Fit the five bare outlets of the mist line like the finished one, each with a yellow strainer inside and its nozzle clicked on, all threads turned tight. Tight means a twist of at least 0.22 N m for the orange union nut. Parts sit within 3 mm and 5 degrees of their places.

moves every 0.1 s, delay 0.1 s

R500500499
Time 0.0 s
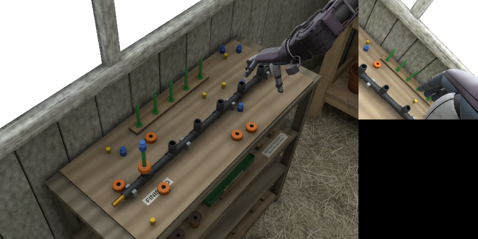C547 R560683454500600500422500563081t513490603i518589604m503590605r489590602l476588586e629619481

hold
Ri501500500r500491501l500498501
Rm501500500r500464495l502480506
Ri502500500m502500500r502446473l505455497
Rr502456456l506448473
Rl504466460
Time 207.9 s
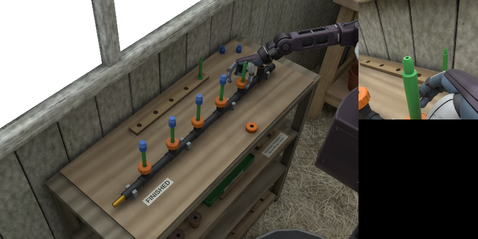C547 R554744518464571439414500551047t513506605i520565605m506566605r492534555l482533550e656700532

R528500488t501512499r500499501e528496494
R519500499t499502500e518498496
R511500511t497495500m499494499
R513500517t497493500m499491499
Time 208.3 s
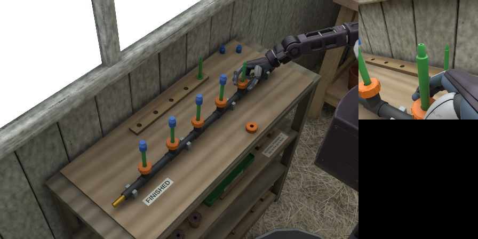C547 R561744516464571439414500551039t515520604i521568605m507573606r492534556l482533550e663699530

R518500518i499496500m498489499
R516500515i498493500m499489498
R495500515i498489499m499491498
R472499514i499489499m500499499
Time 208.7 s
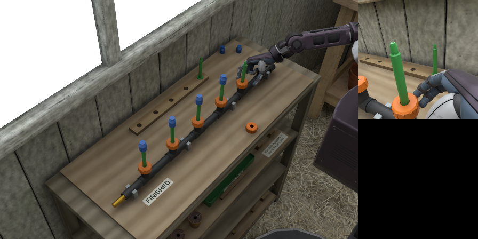C547 R566744524463571439414500552041t513513604i520570606m505563605r492534556l482533550e666700530

R469500505i500496500m500503501
R482500492i501502500
R492500484m501503501
R491501480t505507501i500503500
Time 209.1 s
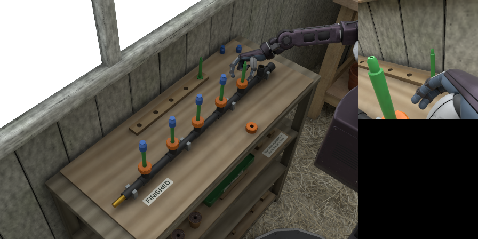C547 R558744525464571439414500551045t508507604i520564605m505565605r492534556l482533550e658701531

R486502481t506510501
R487501482t508513501
R503501479t510518501e508494499
R523499479t506519500e526493495
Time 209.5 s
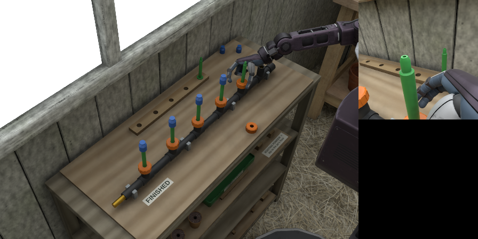C547 R554744518464571439414500551048t512505605i520566605m506566605r492534555l482533550e656699532

R527500486t504515499e525494495
R519502497t499501499r500499501
R510501507t497494500m499495499r500499501
R508501512t497492500m498491499
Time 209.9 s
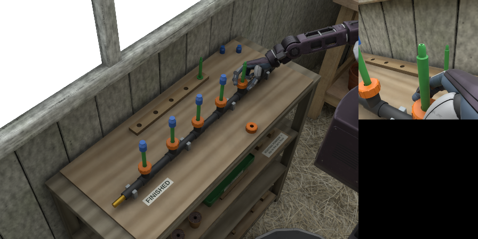C547 R561744516464571439414499551038t516520604i520567605m507573606r492534555l482533550e662698531

R502501513i500498500m498489498
R494501511i499496500m498488498
R493500505t499499500m498488498
hold
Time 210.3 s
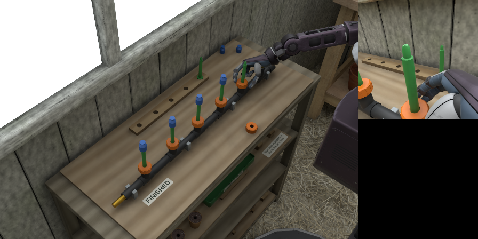C547 R560745520464571439414500551039t513513604i520566605m505564605r492533556l482533550e661699531

R499499498i499500500m500497499
Ri500501500
Rm501500500
Rt500505500i500495500
Rm501501501
